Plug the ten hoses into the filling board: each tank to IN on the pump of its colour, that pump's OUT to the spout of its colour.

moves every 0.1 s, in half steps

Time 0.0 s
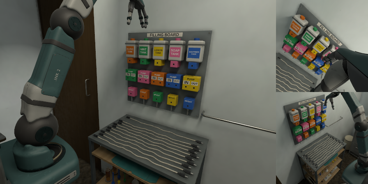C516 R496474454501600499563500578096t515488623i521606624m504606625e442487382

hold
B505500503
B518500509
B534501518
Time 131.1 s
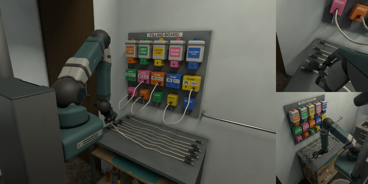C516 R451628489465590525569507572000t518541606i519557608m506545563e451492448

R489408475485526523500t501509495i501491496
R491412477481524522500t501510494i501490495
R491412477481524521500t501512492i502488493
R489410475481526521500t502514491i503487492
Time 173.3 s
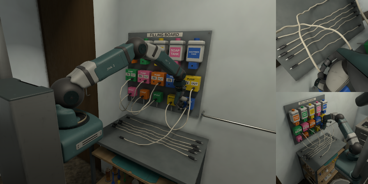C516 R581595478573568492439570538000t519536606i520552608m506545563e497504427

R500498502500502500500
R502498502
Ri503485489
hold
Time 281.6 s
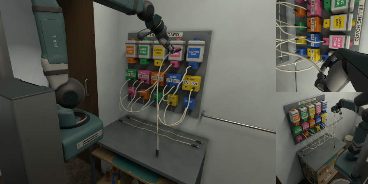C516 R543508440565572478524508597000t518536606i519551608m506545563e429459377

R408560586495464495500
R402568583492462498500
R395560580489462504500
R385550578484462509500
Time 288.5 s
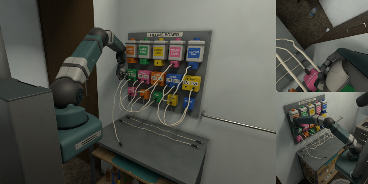C516 R477563541559581495431554548000t519535606i520551607m506545563e450493449

R507498514
R504498509
R500498502
R500498502
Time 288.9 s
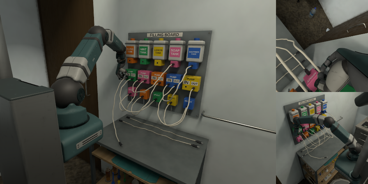C516 R477563541559581496431553548000t518536606i520551608m506545563e450491447

R500498502
hold
hold
hold
Rt501511494i502492493m500500502
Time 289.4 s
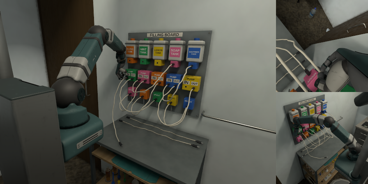C516 R476563541559581495431553548000t518536606i519551608m506545563e450490447

Rt500503498i500503498m500499507
Rt500497500i499510500m500500507
Rt499496501i498510500m500500505
Rt499496501i499508501
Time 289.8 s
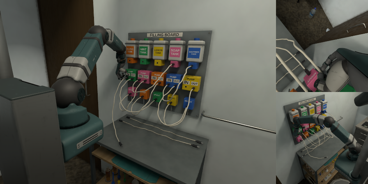C516 R477563541559581495431553548003t518534606i518559607m506544570e450491447

Ri500503500m500500502
Rm500500502
R498496498500498500500i500499500m500500502
R485484493500496500500t500501500m500499503
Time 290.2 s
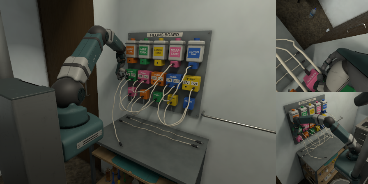C516 R476563541559581495430554548007t518531607i518562608m506544572e450491447

R469466483m500500502
R457446460m500500501
R456432439502504502500
R461428426503510503500
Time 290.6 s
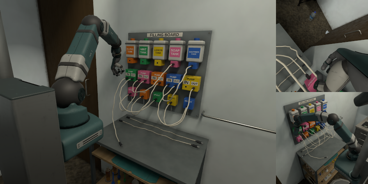C516 R468551532558581496430552549006t518532607i518562608m507544574e446481438

R464430421503514505500
R466436413501518506500
R468446411502524509500
R474460411502530509500
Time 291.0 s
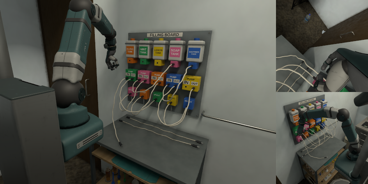C516 R461539514553584491436548560005t518532607i518562608m507544574e442468420

R482474414502534511500
R486486421502538511500
R487492426504538511500
R489494428504538511500
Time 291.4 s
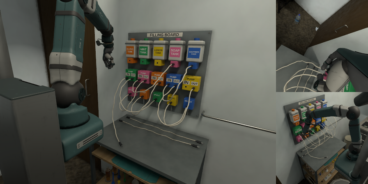C516 R458536499544588482448542575005t518532607i518562608m507544574e440461403

R489494428502538511500
R491496428502538511500
R492498431504536511500
R495504436504536511500
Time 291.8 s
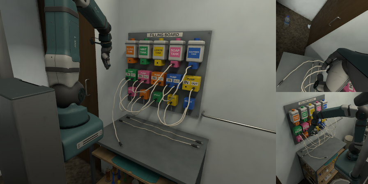C516 R455536482530592473470535588005t518532607i518562608m507544574e438459388

R498514442504536511500
R506528454504538511500
R512538464506538510500
R518550471506536510500
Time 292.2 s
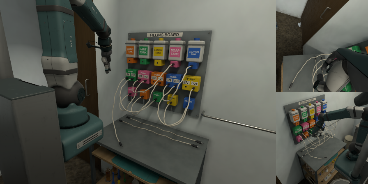C516 R455542473515595471492530595005t518532607i518562608m507544574e436459378

R522558476509536508500
R525562479509536508500
R527562479509536508500
R527564479509536508500
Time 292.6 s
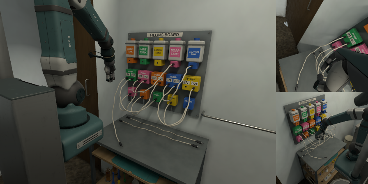C516 R459555468502597475516525596005t518532607i518562608m507544574e435459377

R527566479509536508500
R527566481506536510500
R527564481502536511500
R529564482497536512500
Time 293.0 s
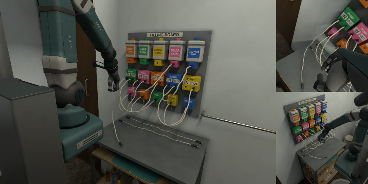C516 R464569465488597479539524589005t518532607i518562608m507544574e436459381

R529562482496536511500
R527562481495536513500
R527562481493536513500
R527564481493536513500
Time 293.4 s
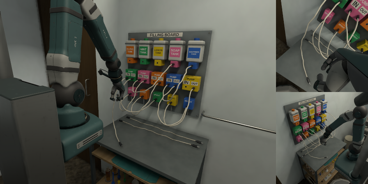C516 R468582461474594479558533575005t518532607i518562608m507544574e441459391

R527570481496536511500
R524582483498534510500
R522596484503534507500
R518606492507528504500
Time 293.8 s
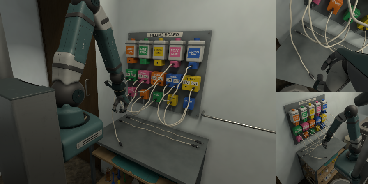C516 R472600458463592487572537558005t518532607i518562608m507544574e450463406

R511610494512522501500
R509610498515518497500
R506610499517514496500
R504602499520512492500
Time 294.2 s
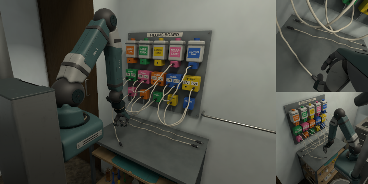C516 R473620459463593499579532553005t518532607i518562608m507544574e463477427

R502592498524510491500
R502578498529510488500
R501564496534508485500
R499546496537504481500
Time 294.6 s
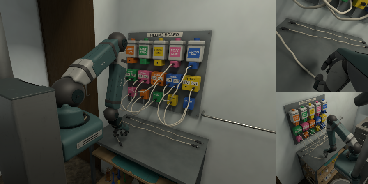C516 R474639459473594523585512551005t518532607i518562608m507544574e473498443

R499530496532502482500
R498514498521502488500
hold
R500500500
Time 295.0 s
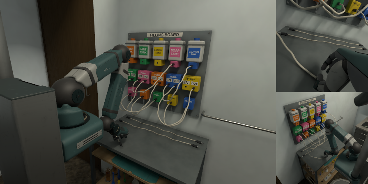C516 R474641459479592535586500551005t518532607i518562608m507544574e477511449

hold
R500506502
R496530507500498500500
R495550513500496500500
R495550513500496500500
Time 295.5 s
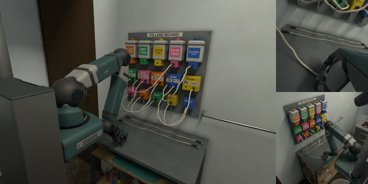C516 R473645460479592534585500552005t518532607i518562608m507544574e477518452

R496534509500496500500
R497518505
hold
hold
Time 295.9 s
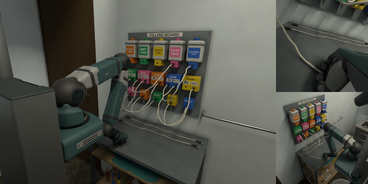C516 R473651462479592534584500554006t518532607i518562608m507544572e477522454

Ri500499500m499500503
Rt500504500i501495500
Rm500500503
Rt500504500i500495500
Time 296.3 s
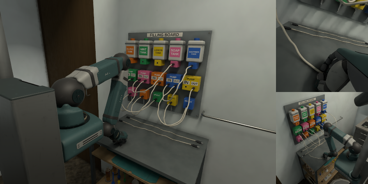C516 R473651462479592533584500554002t518534607i519558608m506544572e477522454

Rt500498499i500495500
Ri500495500
Ri501495500
Ri501495499
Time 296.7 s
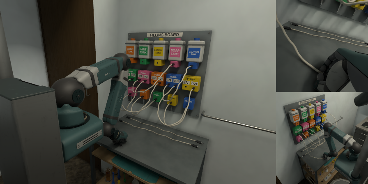C516 R473651462479592533584500554001t518533606i519554608m507544572e477522453

R498504500i501495498
Rt500501500i500499499
Rt500504499i501497498m500500499
Rt500507498i501495497m500500497
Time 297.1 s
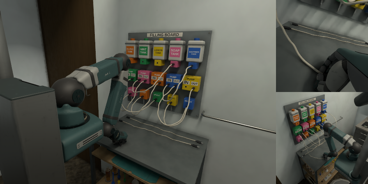C516 R473651462478592534584500554000t518533606i520551608m506544574e477522454

Rt500507497i501493496
R500502500497494497500t500507497m500500497
R502500502488484489500i501492496m500500497
R502500502483476484500t500507497m500500497
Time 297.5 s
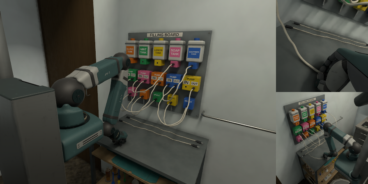C516 R473651462479593531583500556000t518535606i519551608m507545570e477521453

R500500502483472484500m500500497
R498500502483472484500i501492495m500500497
R500498502483472484500m500500497
R500498502485472483500t500507497m500500497
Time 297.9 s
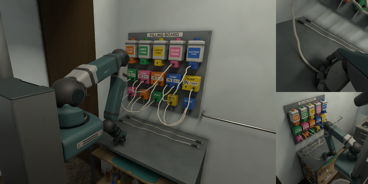C516 R473651461487598514568499573000t519535606i520551608m507545566e475516453

R500498502487470483500t500506497i501493496m500500497
R500500502487470483500t499504498i500495497
R500500500490470481500t499503499
R500498500490470481500m500500501
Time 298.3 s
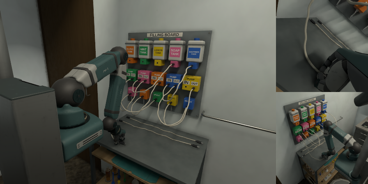C516 R473651461498600504551498586000t518535606i519551608m507545563e474514452

R498500500492472482500
R498500502492472482500i501495497m500500502
R498500502492470480500
R500500502492470480500t500504498
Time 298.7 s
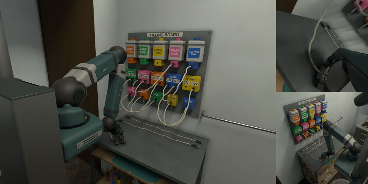C516 R474651461511599498531498595000t518535606i519551608m507545565e472513453

R500500500494472480500
R498502500496472481500
R498502500496472479500m500500499
R498502500496472479500
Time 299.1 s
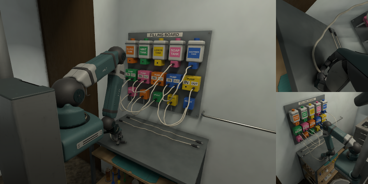C516 R474651462524597498513499599000t518535606i519551608m507545565e471514454

R498502500497472477500t500505498i501494496
R500502500498478483500m500500499
R500502500498490491500t500504498i501494497
Ri501495497m500500501
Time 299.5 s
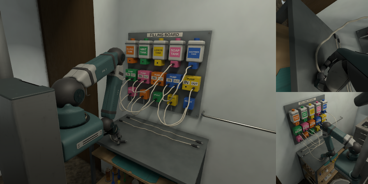C516 R474650462537593501496500600000t518535606i519551608m507545564e470515455

Ri501494497m500500502
Rt500505498
Ri502493496
Ri501495497m500500501
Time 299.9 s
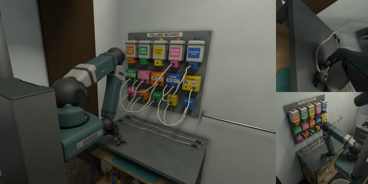C516 R474650462538593501496500600000t519535606i521551608m507545565e469515455

Rt499502499i499501498m500499504
Rt499499500i497507499m500499508
Ri498509500m500499508
Rt499498501i498508500
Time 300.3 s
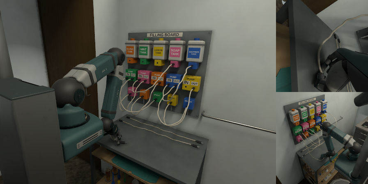C516 R474651462537593501496500600000t518535606i519556607m507543571e469515455

Ri498506501
hold
hold
hold
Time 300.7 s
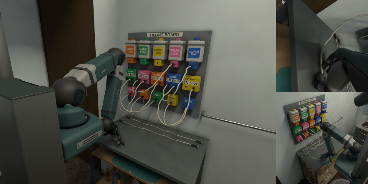C516 R474651462537593501496500600004t518533606i518562607m507543575e470515455

hold
Rt500501500
Rt500505500i500496500
hold
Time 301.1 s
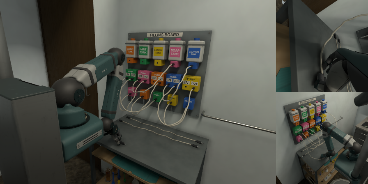C516 R474651462537593501496500600003t518534606i518562608m507543575e470515455

Rt500501500i501495500
Rt500497500i501495500
Ri501495500
Ri500495500
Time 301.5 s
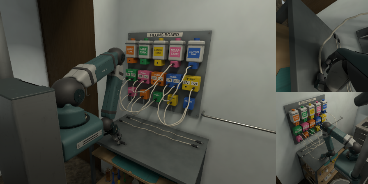C516 R474650462537593501496500600002t518533607i519557608m507543575e470515455

Ri500495500
Ri500495500
R500502498i501495499
Ri501495499
